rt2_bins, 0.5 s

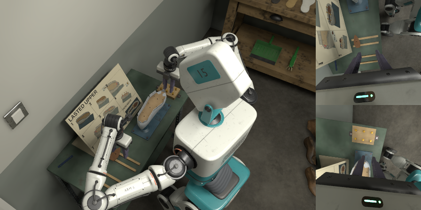R 435 -156 140, 0 1 -100, -97 -25 -1, 28. L 320 293 167, 0 -1 -100, -97 -26 0, 56. Base. Camera -216 607 1359, 41 -43 -81, -71 -70 1

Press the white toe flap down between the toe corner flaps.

0 123 144 123 128 128 128 199 128 128 128 128 128 128 144 128 128 128
